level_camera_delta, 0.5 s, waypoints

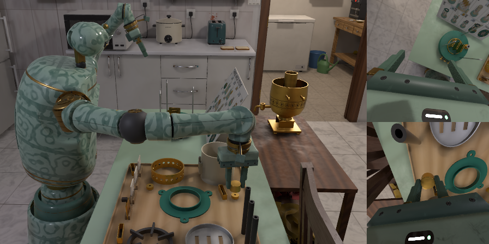R 162 585 855, 0 100 0, -99 0 -13, 33. L -190 359 1659, 42 91 8, 18 0 -98, 110. Base. Camera 705, 0 41 91, 100 -1 0

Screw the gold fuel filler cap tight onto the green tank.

R466462611500531500467 L500500500
